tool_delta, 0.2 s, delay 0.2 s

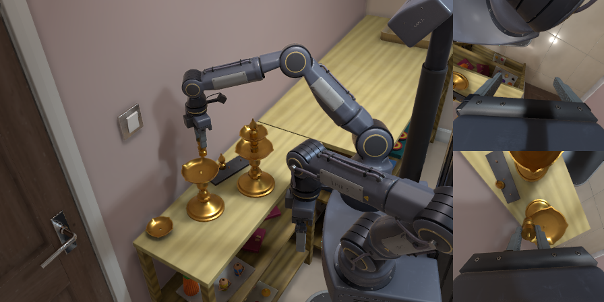R -153 933 1225, 0 100 0, 43 0 -90, 28. L 127 869 764, 0 100 0, -25 0 -97, 110. Base. Camera 1970, -5 62 78, 100 7 0

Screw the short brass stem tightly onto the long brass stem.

R466548510500500478473 L500500500 B500500500
